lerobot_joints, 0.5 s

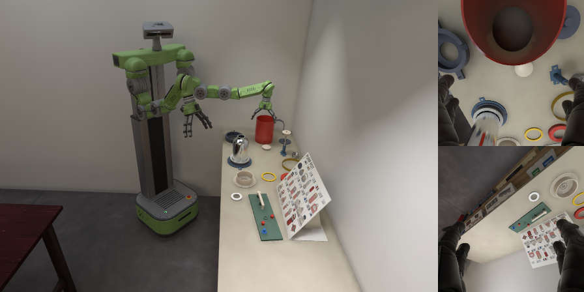R joints 3 22 80 36 118 151 25, 637 -225 433, 41 -2 -91, 0 100 -2, 126, tips 18 -74 147, 18 74 147, -18 74 147, -18 -74 147. L joints 35 41 38 28 128 138 -64, 560 532 227, -1 -1 -100, 92 39 -1, 126, tips 18 87 139, 18 -86 139, -18 -86 139, -18 86 139. Torso joints 721. Base. Camera 1579 -1143 1086, -57 66 -49, 75 67 2
{"right_j1.pos": 3.0, "right_j2.pos": 21.9, "right_j3.pos": 79.8, "right_j4.pos": 36.5, "right_j5.pos": 117.9, "right_j6.pos": 150.6, "right_j7.pos": 24.7, "right_grip.pos": 100, "right_thumb_x.pos": 18.4, "right_thumb_y.pos": -73.8, "right_thumb_z.pos": 146.7, "right_index_x.pos": 18.4, "right_index_y.pos": 73.7, "right_index_z.pos": 146.7, "right_middle_x.pos": -18.4, "right_middle_y.pos": 73.7, "right_middle_z.pos": 146.7, "right_ring_x.pos": -18.4, "right_ring_y.pos": -73.7, "right_ring_z.pos": 146.7, "left_j1.pos": 35.1, "left_j2.pos": 41.2, "left_j3.pos": 37.9, "left_j4.pos": 28.3, "left_j5.pos": 127.9, "left_j6.pos": 138.1, "left_j7.pos": -64.3, "left_grip.pos": 100, "left_thumb_x.pos": 18.3, "left_thumb_y.pos": 86.5, "left_thumb_z.pos": 139.4, "left_index_x.pos": 18.4, "left_index_y.pos": -85.7, "left_index_z.pos": 139.1, "left_middle_x.pos": -18.4, "left_middle_y.pos": -85.6, "left_middle_z.pos": 139.4, "left_ring_x.pos": -18.4, "left_ring_y.pos": 85.9, "left_ring_z.pos": 139.4, "t1.pos": 720.8, "forward.pos": 0.0, "left.pos": 0.0, "turn_left.pos": 0.0}

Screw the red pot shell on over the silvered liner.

{"right_j1.pos": 3.1, "right_j2.pos": 22.1, "right_j3.pos": 79.7, "right_j4.pos": 36.4, "right_j5.pos": 118.0, "right_j6.pos": 150.6, "right_j7.pos": 24.7, "right_grip.pos": 100, "right_thumb_x.pos": 18.4, "right_thumb_y.pos": -73.8, "right_thumb_z.pos": 146.7, "right_index_x.pos": 18.4, "right_index_y.pos": 73.6, "right_index_z.pos": 146.7, "right_middle_x.pos": -18.4, "right_middle_y.pos": 73.6, "right_middle_z.pos": 146.7, "right_ring_x.pos": -18.4, "right_ring_y.pos": -73.6, "right_ring_z.pos": 146.7, "left_j1.pos": 44.3, "left_j2.pos": 54.9, "left_j3.pos": 21.3, "left_j4.pos": 27.1, "left_j5.pos": 133.1, "left_j6.pos": 130.2, "left_j7.pos": -47.0, "left_grip.pos": 100, "left_thumb_x.pos": 18.3, "left_thumb_y.pos": 86.3, "left_thumb_z.pos": 139.3, "left_index_x.pos": 18.4, "left_index_y.pos": -86.1, "left_index_z.pos": 139.2, "left_middle_x.pos": -18.4, "left_middle_y.pos": -85.9, "left_middle_z.pos": 139.5, "left_ring_x.pos": -18.4, "left_ring_y.pos": 85.4, "left_ring_z.pos": 139.4, "t1.pos": 720.8, "forward.pos": 0.1, "left.pos": -0.1, "turn_left.pos": 0.0}
